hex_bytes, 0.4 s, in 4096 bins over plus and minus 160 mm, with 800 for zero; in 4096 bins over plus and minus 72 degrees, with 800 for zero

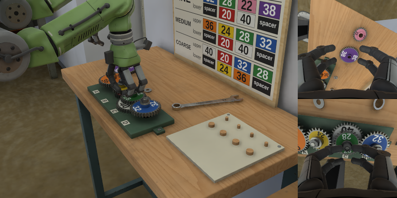R -87 404 806, 0 100 0, 60 0 -80, 18, tips 18 -17 130, 18 17 130, -18 16 131, -18 -17 130. L -185 360 1155, 0 100 0, 65 0 76, 55, tips 18 35 135, 18 -36 135, -18 -35 135, -18 35 135. Base. Camera 466, -3 47 88, 100 7 0

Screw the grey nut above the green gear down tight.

80C7BC8057FD7FCA12DEC8007DE8018008198048007DB80180081780D800800800800800800904800800800800800800800800800800800800800800800
